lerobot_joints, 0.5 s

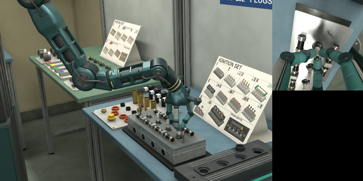R joints 18 21 82 15 -65 157, 545 -125 114, 0 0 -100, -100 -6 0, 8, tips 0 -13 151, 11 6 152, -10 6 151. Torso joints 845. Base. Camera 180 -1392 715, 16 93 -33, 98 -18 -6
{"j1.pos": 18.0, "j2.pos": 20.5, "j3.pos": 81.9, "j4.pos": 14.9, "j5.pos": -65.4, "j6.pos": 156.7, "grip.pos": 5, "thumb_x.pos": 0.0, "thumb_y.pos": -12.8, "thumb_z.pos": 150.9, "index_x.pos": 10.5, "index_y.pos": 6.1, "index_z.pos": 151.8, "middle_x.pos": -10.4, "middle_y.pos": 6.0, "middle_z.pos": 151.2, "t1.pos": 845.0, "forward.pos": 0.0, "left.pos": 0.0, "turn_left.pos": 0.0}

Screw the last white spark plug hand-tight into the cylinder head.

{"j1.pos": 23.3, "j2.pos": 33.3, "j3.pos": 60.2, "j4.pos": 39.7, "j5.pos": -93.7, "j6.pos": 91.1, "grip.pos": 5, "thumb_x.pos": 0.0, "thumb_y.pos": -12.7, "thumb_z.pos": 150.4, "index_x.pos": 9.2, "index_y.pos": 5.5, "index_z.pos": 150.7, "middle_x.pos": -10.5, "middle_y.pos": 5.5, "middle_z.pos": 150.6, "t1.pos": 845.0, "forward.pos": 0.0, "left.pos": 0.0, "turn_left.pos": 0.0}
